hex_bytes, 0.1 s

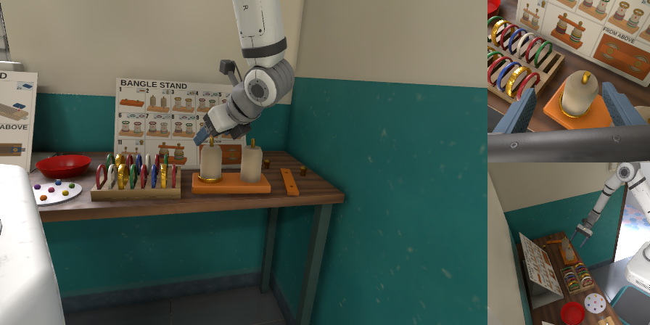R -63 140 617, -48 59 65, 70 -18 69, 77. Base. Camera 302, 2 32 95, 100 -7 0

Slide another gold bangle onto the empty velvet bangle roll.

82E7BE83785C7617794C6800800800
